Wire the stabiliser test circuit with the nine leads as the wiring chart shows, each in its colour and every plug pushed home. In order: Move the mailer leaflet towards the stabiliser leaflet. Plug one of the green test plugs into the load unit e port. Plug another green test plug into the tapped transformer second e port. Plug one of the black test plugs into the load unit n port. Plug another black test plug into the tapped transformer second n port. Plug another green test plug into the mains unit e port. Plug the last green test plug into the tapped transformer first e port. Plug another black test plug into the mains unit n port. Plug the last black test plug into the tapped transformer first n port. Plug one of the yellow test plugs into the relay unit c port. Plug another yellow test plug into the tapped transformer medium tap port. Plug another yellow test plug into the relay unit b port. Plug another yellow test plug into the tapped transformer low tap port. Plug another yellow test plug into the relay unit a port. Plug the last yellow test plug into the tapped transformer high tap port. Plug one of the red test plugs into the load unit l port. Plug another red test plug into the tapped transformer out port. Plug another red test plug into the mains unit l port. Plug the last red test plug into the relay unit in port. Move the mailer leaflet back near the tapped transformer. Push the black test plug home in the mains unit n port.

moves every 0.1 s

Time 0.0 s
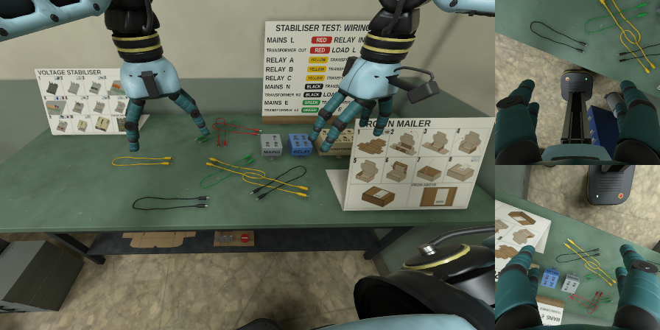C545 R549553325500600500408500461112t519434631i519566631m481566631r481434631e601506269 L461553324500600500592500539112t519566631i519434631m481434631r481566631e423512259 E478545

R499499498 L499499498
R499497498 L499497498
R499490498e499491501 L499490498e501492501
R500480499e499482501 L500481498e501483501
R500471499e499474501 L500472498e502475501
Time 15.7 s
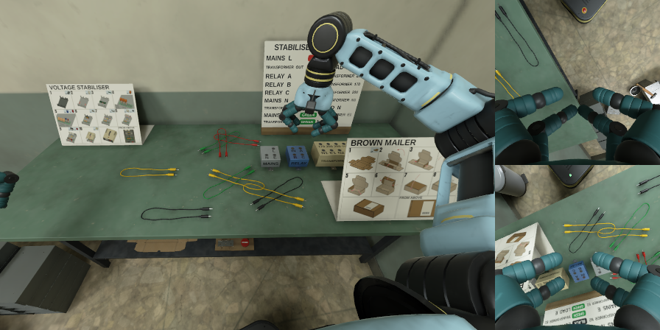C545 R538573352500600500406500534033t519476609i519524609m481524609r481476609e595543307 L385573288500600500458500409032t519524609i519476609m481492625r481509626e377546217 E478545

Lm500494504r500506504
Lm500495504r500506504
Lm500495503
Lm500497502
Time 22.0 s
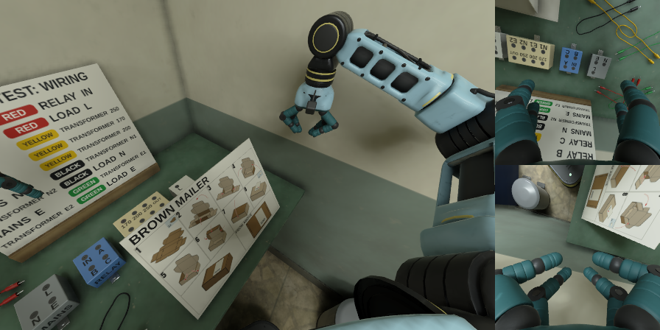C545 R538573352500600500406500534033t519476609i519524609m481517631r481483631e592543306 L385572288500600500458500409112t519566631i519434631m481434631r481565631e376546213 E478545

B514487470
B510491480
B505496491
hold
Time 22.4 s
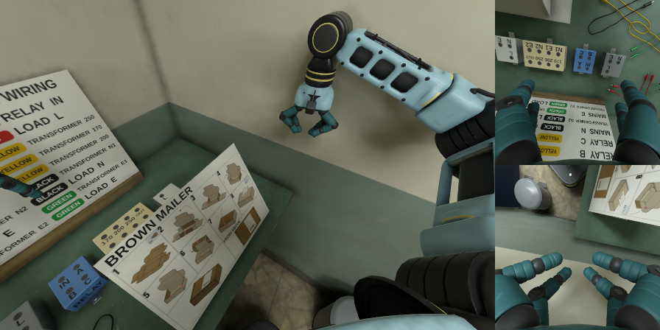C545 R538573352500600500406500534033t519476609i519524609m481517631r481483631e594543306 L385572288500600500458500409112t519566631i519434631m481434631r481565631e376546216 E478545

hold
hold
hold
hold
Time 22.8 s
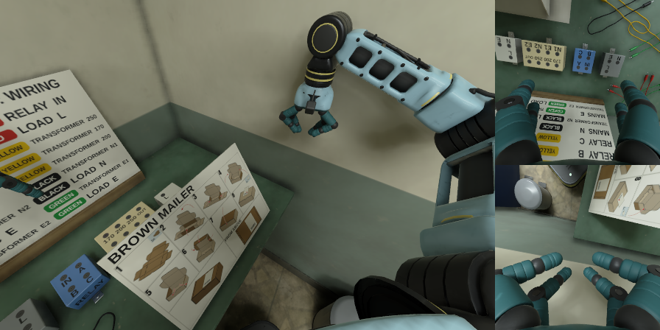C545 R538573352500600500406500534033t519476609i519524609m481517631r481483631e595543307 L385573288500600500458500409112t519566631i519434631m481434631r481565631e377546217 E478545

L519500509496487502500t500491500i500509500m500508500r500492500e504493517
L537500517491475503500t500488500i500513500m500512500r500489500e510483535
L555500527487464503500t500488500i500512500m500512500r500489500e519471552
L565501533484458503500t500489500i500512500m500511500r500490500e528462558
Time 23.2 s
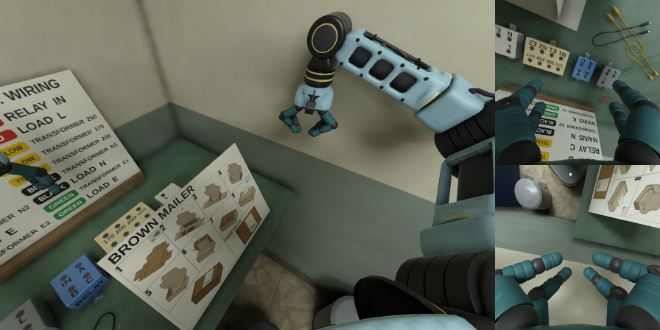C545 R538573352500600500406500534033t519476609i519524609m481517631r481483631e595543307 L396573294500600490483490402092t519554631i519446631m481445631r481555632e379542226 E478545

L569502536483455501500t500489500i500512500m500511500r500490500e537460561
L568502536483454500500t500489500i500512500m500511500r500490500e541470560
L566501535484453498500t500489500i500512500m500511500r500490500e542484557
L564502535484453495500t500489500i500512500m500511500r500490500e542496552
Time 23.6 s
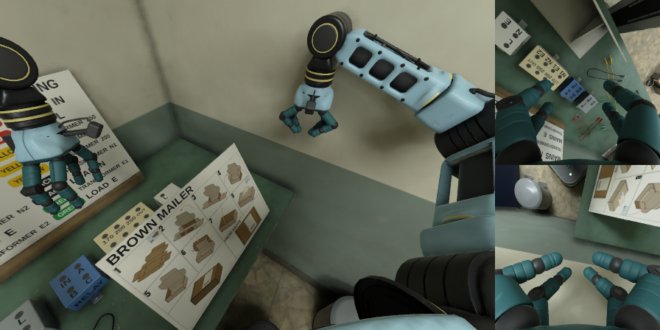C545 R538573352500600500406500534033t519476609i519524609m481517631r481483631e594543307 L417573305509596473531471409066t519541631i519459631m481457631r481544632e390531244 E478545

L565503535485454493500t500490500i500510500m500511500r500490500
L567504535487456491500t500495500i500505500m500504500r500490500
L571505535489460491500t500496500i500504500m500505500r500496500
L571508533492466491500m500504500r500495500
